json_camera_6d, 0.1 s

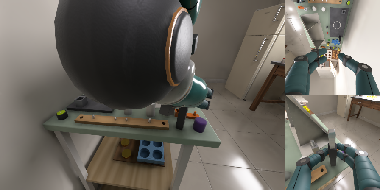R 111 1 265, 52 12 85, 81 26 -53, 16, tips 0 -16 145, 12 16 146, -12 16 146. L -143 -425 179, 5 60 80, -99 -6 11, 28, tips 0 23 145, 12 -22 147, -12 -22 147. Base. Head -18 28. Camera 241, 0 -88 -47
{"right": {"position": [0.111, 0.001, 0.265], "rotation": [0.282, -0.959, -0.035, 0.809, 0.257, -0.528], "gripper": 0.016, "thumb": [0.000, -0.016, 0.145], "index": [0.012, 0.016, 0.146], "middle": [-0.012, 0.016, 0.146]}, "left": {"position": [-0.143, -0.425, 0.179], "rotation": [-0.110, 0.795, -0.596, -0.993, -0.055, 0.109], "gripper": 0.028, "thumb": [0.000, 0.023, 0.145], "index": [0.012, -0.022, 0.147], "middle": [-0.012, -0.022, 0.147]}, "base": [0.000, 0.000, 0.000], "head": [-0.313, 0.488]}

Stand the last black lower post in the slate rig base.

{"right": {"position": [0.110, -0.005, 0.263], "rotation": [0.280, -0.959, -0.034, 0.812, 0.256, -0.525], "gripper": 0.001, "thumb": [0.000, -0.006, 0.141], "index": [0.012, 0.009, 0.144], "middle": [-0.012, 0.009, 0.144]}, "left": {"position": [-0.143, -0.425, 0.179], "rotation": [-0.110, 0.795, -0.596, -0.992, -0.056, 0.109], "gripper": 0.028, "thumb": [0.000, 0.023, 0.145], "index": [0.012, -0.022, 0.147], "middle": [-0.012, -0.022, 0.147]}, "base": [0.000, 0.000, 0.000], "head": [-0.313, 0.488]}
